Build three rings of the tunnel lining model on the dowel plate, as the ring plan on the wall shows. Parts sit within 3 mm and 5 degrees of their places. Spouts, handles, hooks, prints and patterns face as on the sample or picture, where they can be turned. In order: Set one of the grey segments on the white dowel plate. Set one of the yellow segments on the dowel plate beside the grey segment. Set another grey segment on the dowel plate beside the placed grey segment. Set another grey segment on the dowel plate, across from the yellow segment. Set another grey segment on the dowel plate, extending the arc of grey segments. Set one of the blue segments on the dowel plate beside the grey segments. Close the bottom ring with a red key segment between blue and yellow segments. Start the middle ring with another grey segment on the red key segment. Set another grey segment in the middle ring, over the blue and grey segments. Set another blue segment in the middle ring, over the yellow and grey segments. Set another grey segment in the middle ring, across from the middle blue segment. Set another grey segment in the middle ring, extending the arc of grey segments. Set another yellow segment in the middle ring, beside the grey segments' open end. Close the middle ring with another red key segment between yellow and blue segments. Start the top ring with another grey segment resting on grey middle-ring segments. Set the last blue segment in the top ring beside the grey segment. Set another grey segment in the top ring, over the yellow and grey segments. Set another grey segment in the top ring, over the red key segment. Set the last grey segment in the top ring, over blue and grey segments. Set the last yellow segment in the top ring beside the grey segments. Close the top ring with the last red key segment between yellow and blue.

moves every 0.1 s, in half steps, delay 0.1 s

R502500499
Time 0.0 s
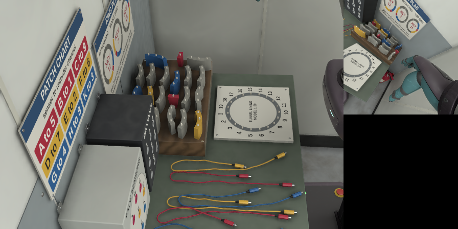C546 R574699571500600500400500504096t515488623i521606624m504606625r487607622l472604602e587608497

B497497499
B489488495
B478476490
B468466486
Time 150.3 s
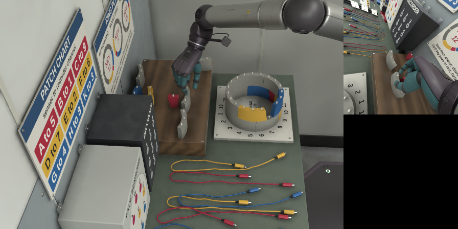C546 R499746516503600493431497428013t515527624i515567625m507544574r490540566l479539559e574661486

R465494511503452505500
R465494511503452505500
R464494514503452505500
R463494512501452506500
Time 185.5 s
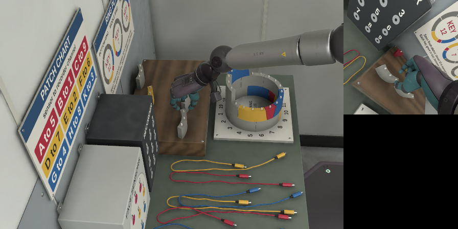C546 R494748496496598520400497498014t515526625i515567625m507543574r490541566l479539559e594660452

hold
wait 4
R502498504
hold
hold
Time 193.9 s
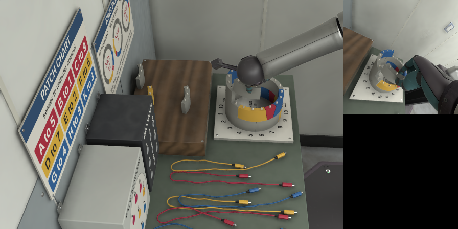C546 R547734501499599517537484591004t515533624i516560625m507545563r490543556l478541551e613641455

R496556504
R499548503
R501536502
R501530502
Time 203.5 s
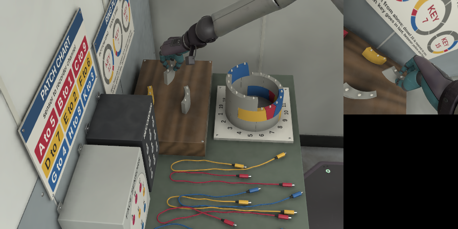C546 R487741539495597523406487532003t515533624i516559625m507544563r490542556l478542551e585642498

R625462441501538497500
R625466441501538497500
R625470441499538498500
R625474441500538500500
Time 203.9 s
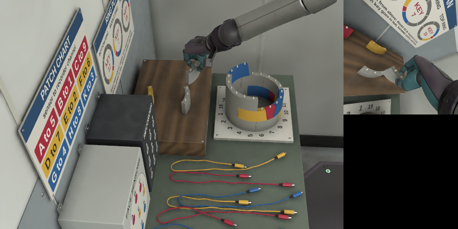C546 R507735529500597524415487551003t515533624i516559625m507545563r490542556l478542551e599635478

R625476441502538499500
R627478441502538499500
R627482441501538497500
R627486441499538498500
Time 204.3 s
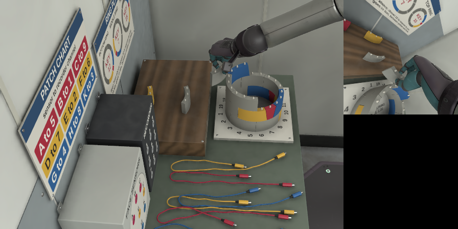C546 R528731520504597523428487568003t515533624i516559625m507545563r490542556l478542551e615632466

R627488441501538497500
R627492441501538497500e592484487
R621494443501536497500e584486493
R612500450501532497500e571488498
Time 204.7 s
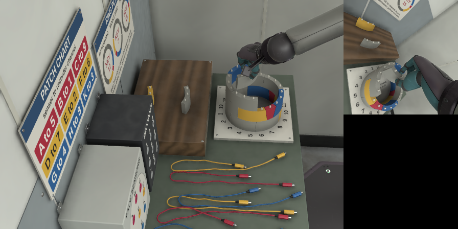C546 R548729510509597521444487582003t515533624i516559625m507545563r490542556l478542551e631629461

R582512463501524497500e544498489
R551524477501516497500e516508483
R523526488
R509522495
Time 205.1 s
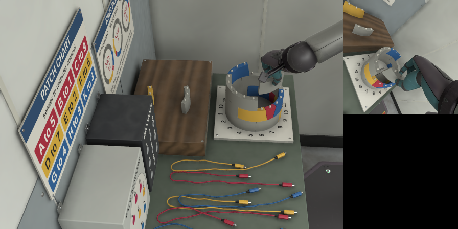C546 R563730503513597520457488589003t515533624i516559625m507545563r490542556l478542551e640628459

R504512500500500500500
hold
hold
R501498502
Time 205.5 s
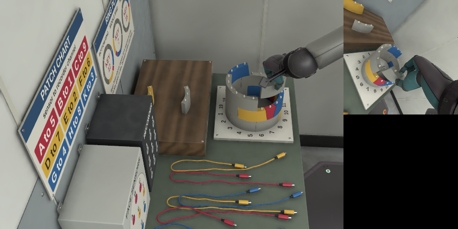C546 R565733502513597520458488590003t515533624i516559625m507545563r490542556l478542551e639629458

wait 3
Rt502512496r500501500
R502498504
hold
hold
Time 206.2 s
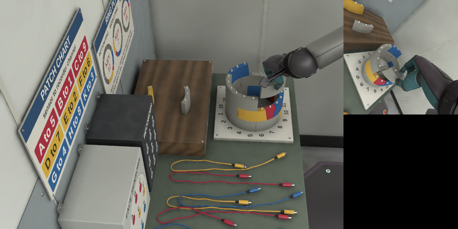C546 R564733502513597520458488590003t516534624i516559625m507545563r490542556l478542551e639629458

R500494504499502498500
R498494505497506495500
R496512504496506496500
R495536503496506496500
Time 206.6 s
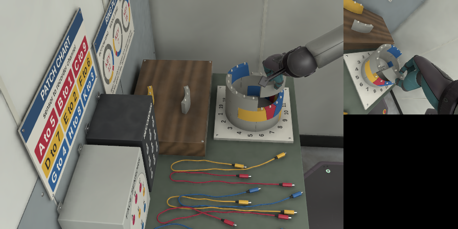C546 R564733503515597519458488590003t516534624i516559625m507545563r490543556l478542551e638629458

R494554501
R493560499
R495552498
R498544501
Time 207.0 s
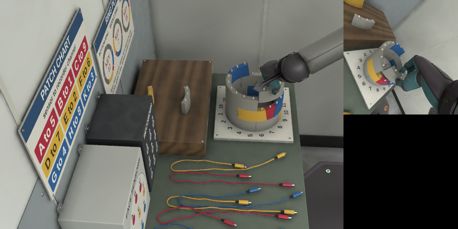C546 R563739503517597517461491591003t516534624i516559625m507545563r490543556l478542551e632633454

R501534502
R503528501
R503524501
R503520501
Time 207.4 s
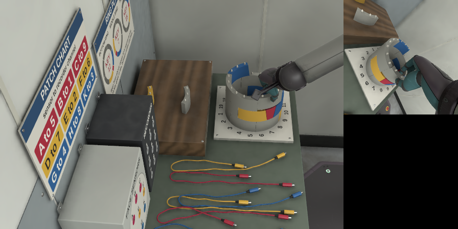C546 R563747502517597517461491591003t515534624i516559625m507545563r490543556l478542551e628637451

R501514502
R502512504
hold
hold
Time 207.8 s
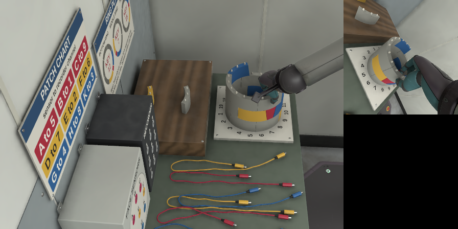C546 R563749502517597517461491591003t515534624i516559625m507545563r490543556l478542551e627638450

hold
R502506504t502508498i501493498
R502502504t500503499i500498499
Rt500499500i500501500
R502500504t500497500i500503500
R502488504t500495500i499505500
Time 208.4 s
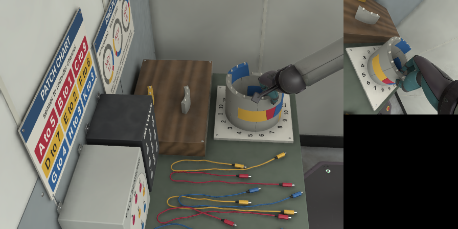C546 R563749502517597517461491591005t514532624i516560625m507545563r490543556l478542551e627638450

R501472502t501494500i500506500m500500502r500500503l500498504
R501444502500498500500m500499507r500499504l500499503
R493426504499494503500t501498500i500503500m500499505r500498507l501498506
R474428511496484504500r500499504l501500503
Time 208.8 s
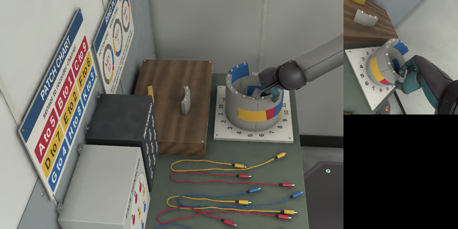C546 R562744502517597517460491591014t515526624i516566625m507544568r490542559l478541554e629636451

R450448521491472509500t500500501m500499504r500501504l500500503
R431474528488462511500r500500502l500500502
R421494533487456513500r500500502
R418506532486454512500m500500502
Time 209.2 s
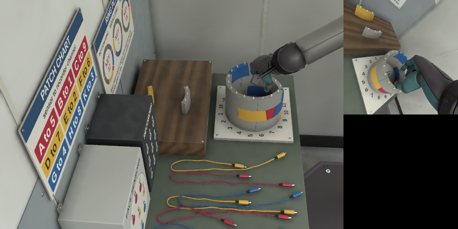C546 R554736505510598514447493584014t515526625i515568625m507542572r490541564l478540558e632629459

R416512533484452513500m500501502r500499501l500500501
R416514533483452511500r500499501
R416514533481452512500
R420512532482456509500r500500501l501499501
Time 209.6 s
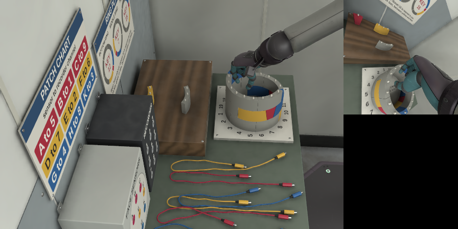C546 R540738510502600507426497568014t515526625i515568625m507543574r490540565l478540559e624627467

R423510530481458507500
R429508529483462506500
R433506527485464505500
R437506525485466505500e455502633
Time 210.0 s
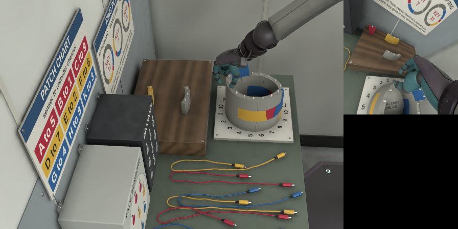C546 R527740514498600497413500549014t515526625i515568625m507543574r490540566l479539560e613625485

R438506524487468505500e460510639
R439508526486468503500e464520646
R438508524485468501500e466530656
R431508528482464500500e467548671
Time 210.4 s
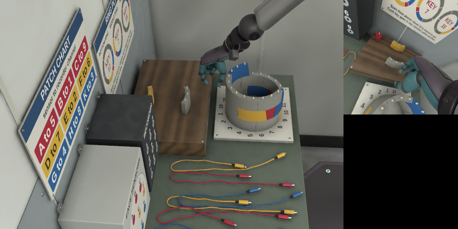C546 R516742518498599490405502532014t515526625i515568625m507543574r490540566l479539560e606626507

R423508530480460501500e467570683
R418508532480460501500e468590677
R422510532479462499500e469602657
R441520525484470499500
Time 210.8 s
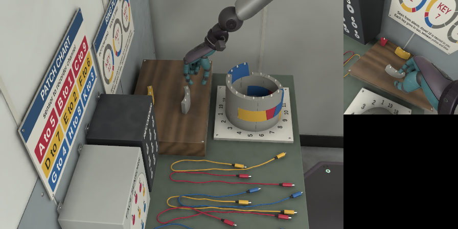C546 R504743522503598480401505510014t515526625i515568625m507543574r490540566l479539560e600635535

R462530517488480499500
R484532508
R495524503
hold
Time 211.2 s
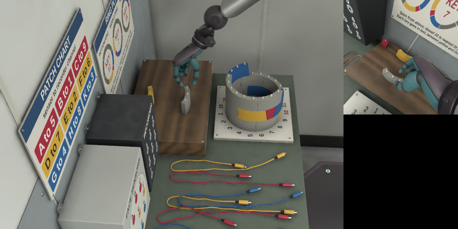C546 R497748525506596474400506498014t515526625i515568625m507543574r490540566l479539560e596648550

hold
R502502499
hold
hold
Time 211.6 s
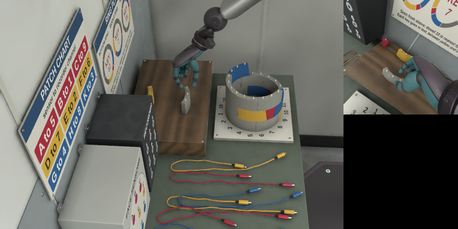C546 R497749525506596474400505498014t515526625i515568625m507543574r490540566l479539560e595649551

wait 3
R504498498
hold
hold
R502498499
hold
hold
R501506497
R501516497
R501530497
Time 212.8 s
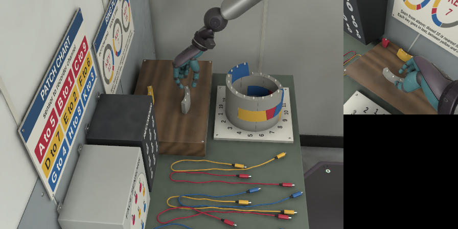C546 R497749524506596474400505498014t515526625i515568625m507543574r490540566l479539560e595649550

R501538497
R502536499
R502530499
hold
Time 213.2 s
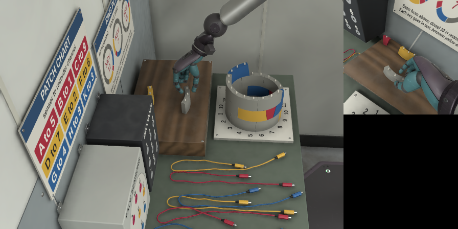C546 R497755524506596474400506498014t515526625i515568625m507543574r490540566l479539560e593652551

hold
hold
hold
Rt500506500i500496500
hold
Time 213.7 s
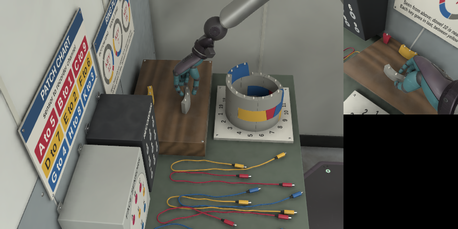C546 R497757524506596474400505498014t515526625i515568625m507543574r490540566l479539560e592653551

Rt500506500i500496500
Rt500505500i500496500
Rt500505500i500496500
Rt500500499i500496500
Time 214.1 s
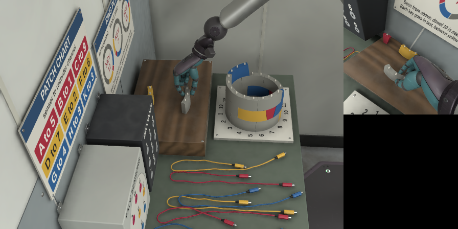C546 R497757524506596474400506498005t515533625i515563625m507543574r490540566l479539560e592653551

Rt500503499i500498499
Rt500508498i501494498m500500498r500500498l500500499
Rt501513496i502491497m500500497r500500497l500500497
Ri502490497m500500497l501500497
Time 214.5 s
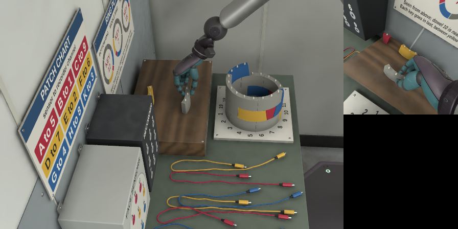C546 R497757524506596474400506498004t515534625i515562625m507543574r490540566l479539559e592653551

Rt502512496i502489496m500500497r500500497
R502488499t501511497m500500497r500500497l501501497
R503472501m500500497
R504444500i501489497m500500497r500500497l500500498
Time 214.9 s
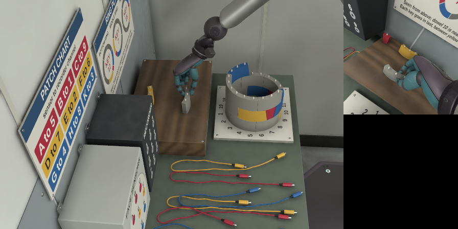C546 R497757524506596474400506498002t515535624i516561625m507544570r490540562l479539556e592653551

R513420500m500500497r500500497l500500498
R538404501
R570404501m500500497r500501498l500501498
R601416501498500501500
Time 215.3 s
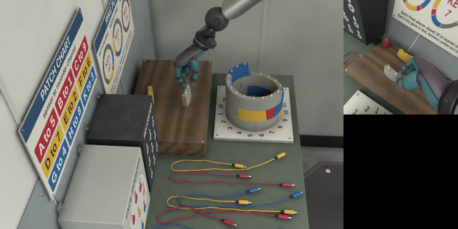C546 R499746524506596474400505498002t515535624i515562625m507544566r490540559l479540553e597647550

R622430501
R632444500497500499500m500501498r499501499l500501499
R637454500497500499500
R641462500
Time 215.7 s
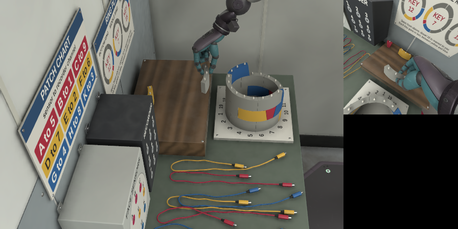C546 R517734524505596474400505498002t515535624i515562625m507544564r490541557l479541552e615634549

R644468501497500499500t502511496r500501499
R644476501496500497500
R646482500e633476489
R646490500496500497500e636484485
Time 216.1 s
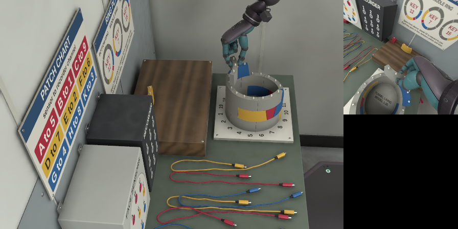C546 R540728524505596473400505499002t515536624i515562625m507545563r490542556l478541551e636626547

R647496502497500499500e635488475
R640504501496500500500e627492467
R628512501e614500469
R594524500e578508490
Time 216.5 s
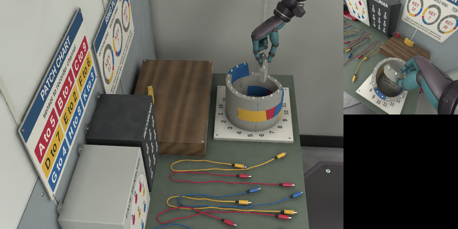C546 R563727525505596471400505499002t515536624i515562625m507545563r490542556l478541551e658623543

R560532499e540512509
R527530500e511512517
R512522501e497508517
R503512501e496504509
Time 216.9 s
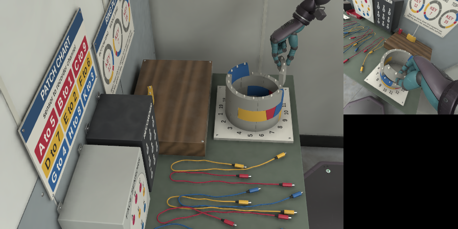C546 R576732524505595470400505499002t515536624i515562625m507545563r490542556l478541551e667625543

Re496500504
hold
hold
Rt501510497i502488496r500501499
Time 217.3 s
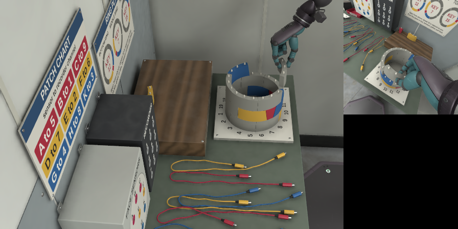C546 R576733524505595470400505499002t515536624i515562625m507545563r490542556l478541551e667625544

hold
hold
hold
hold
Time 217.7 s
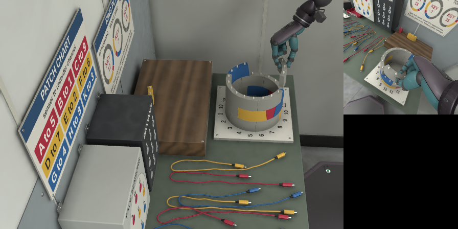C546 R576733524505595470400505499003t515535624i515561625m507545563r490543556l478541551e667625544

R500500500
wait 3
R503496501497502504500
R503494501495504507500
R505508502493504508500
R504528500493504508500
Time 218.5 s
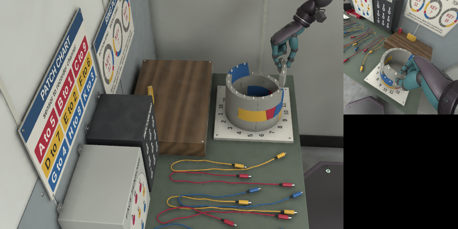C546 R576733525504595469400504500003t515535624i515561625m507545563r490543556l478541551e668626545

R504550494
R502560490
R500558491
R500548496
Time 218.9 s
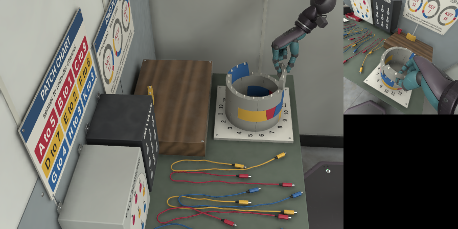C546 R576739524500594466400500501003t515535624i515561625m507545563r490543556l478541551e667631554

R501538497
R504530498
R504526498
R502522499
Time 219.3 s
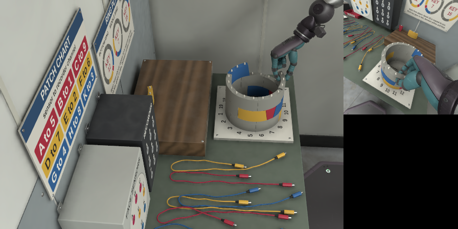C546 R576747523500594466400500501003t515535624i515561625m507545563r490543556l478541551e662635561

R502516499
hold
R502510499
hold
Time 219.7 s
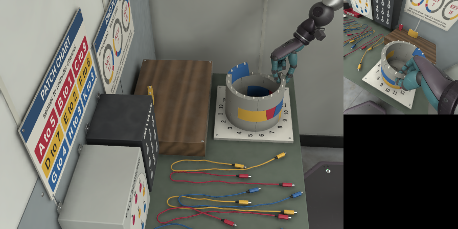C546 R576749523500594466400500501002t516535624i516561625m507545563r490543556l478541551e661637563

hold
R501506497t500505499i501495499
R501502497t499500500i500499500
Rt500498500i500502500
R502498499t500496500i500504500
R502490499t500496500i500504500
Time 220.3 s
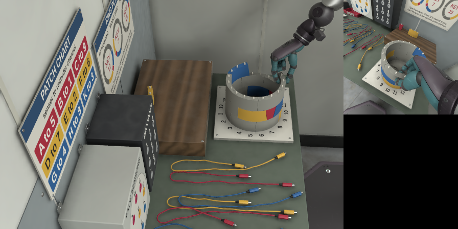C546 R576749523500594466400500501005t516533624i516562625m507545563r490543556l478541551e660637563

R500476500
R493454499t499496500m500499505r500499502l501498502
R482436500503500501500i499501500m500498507r500498506l500498505
R448440499504500500500m499498507r500499505l501498505
